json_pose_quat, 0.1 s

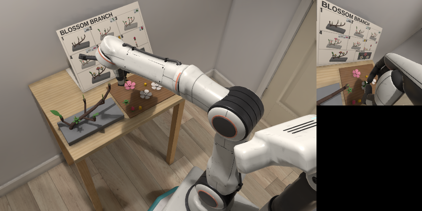R 580 -148 188, -2 -2 -100, 41 -91 1, 0, tips 24 50 155, 27 77 157, 9 63 92, -14 60 82, -31 59 74. Base. Camera 43 412 997, 34 -52 -79, -80 -59 4
{"arm": {"position": [0.580, -0.148, 0.188], "rotation": [0.009, 0.978, 0.209, -0.010], "gripper": 0.000, "thumb": [0.024, 0.050, 0.155], "index": [0.027, 0.077, 0.157], "middle": [0.009, 0.063, 0.092], "ring": [-0.014, 0.060, 0.082], "little": [-0.031, 0.059, 0.074]}, "base": [0.000, 0.000, 0.000]}

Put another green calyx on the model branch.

{"arm": {"position": [0.608, -0.096, 0.208], "rotation": [0.003, 0.965, 0.264, -0.009], "thumb": [0.025, 0.054, 0.153], "index": [0.027, 0.073, 0.155], "middle": [0.009, 0.064, 0.092], "little": [-0.030, 0.059, 0.074]}}
